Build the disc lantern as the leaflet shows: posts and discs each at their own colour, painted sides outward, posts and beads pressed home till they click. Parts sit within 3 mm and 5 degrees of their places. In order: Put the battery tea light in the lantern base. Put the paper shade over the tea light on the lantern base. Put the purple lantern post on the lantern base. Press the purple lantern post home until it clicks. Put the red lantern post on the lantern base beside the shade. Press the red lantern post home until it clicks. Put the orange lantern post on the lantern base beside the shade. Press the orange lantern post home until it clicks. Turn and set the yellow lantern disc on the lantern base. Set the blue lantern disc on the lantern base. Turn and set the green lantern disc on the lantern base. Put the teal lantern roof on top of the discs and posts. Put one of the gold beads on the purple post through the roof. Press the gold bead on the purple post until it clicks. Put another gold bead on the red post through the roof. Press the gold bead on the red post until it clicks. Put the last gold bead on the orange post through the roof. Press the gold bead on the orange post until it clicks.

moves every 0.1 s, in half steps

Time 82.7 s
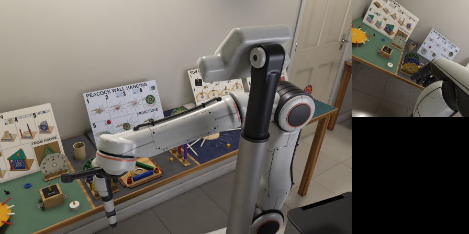C529 R453660414500600500465500594136t521485675i530648677m506649678r482650673l460647646e568579413

R502498501
Ri499500500m500498500
Ri497500500m500473498r500485502l500497502
Ri494500500m501437479r501441491l502469509
Ri493500499m502422446r502416458l509424494
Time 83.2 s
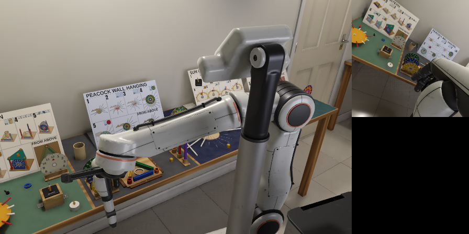C529 R453660414501600500465500594119t521485675i525648677m506601667r483609671l461627653e568579413

Rm503444439r503429424l511413455
Rm502476456r501467433l506445432
Rm501495483r501494465l502484451
Rm500498491l501501481
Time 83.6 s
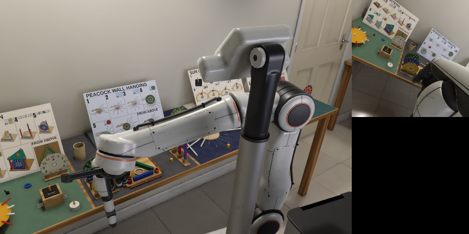C529 R453660414501600500465500594097t521484675i522643678m509562612r485557596l469554590e568579413

Ri499501500m500500493r501500497l501501494
R497496514t500506501i499496500r501500498l501501495
R486490529t500511501i500490500l500501496
R474490548t500513501i500488500
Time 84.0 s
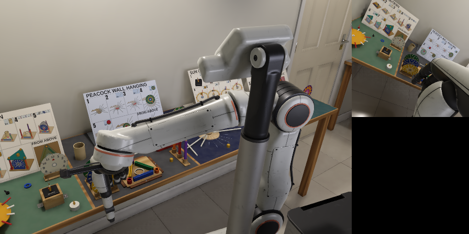C529 R451659418501600500465501593085t522493676i521635678m509562605r486557594l470555585e567579412

R467498562t500513500i500489500
R467506562t500513500i500488500
R474506550t500513500i500488500
R486502531t500513500i500489500
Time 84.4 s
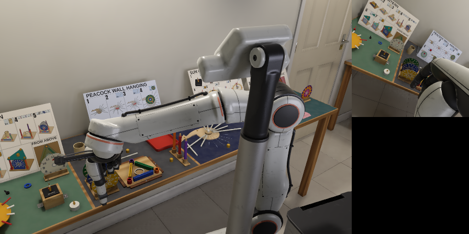C529 R444660430501600499464501593061t522509677i521620678m509562605r486557594l470555585e562578411

R497500514t500512500i500488500
Rt500511500i500488500
Rt500510500i500488500
Rt500510500i500495500
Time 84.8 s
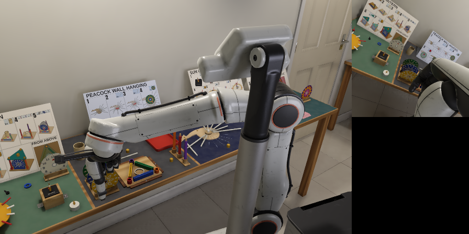C529 R443660431501600500465501594040t522523677i522606678m509562605r486557594l470555585e562578411

Rt500509500i500495500
Rt499500500i500496500
Rt500508499i501486498m500500497r500501497l501501497
R504498501t500503500i500497500m500500501r499500500l501500500
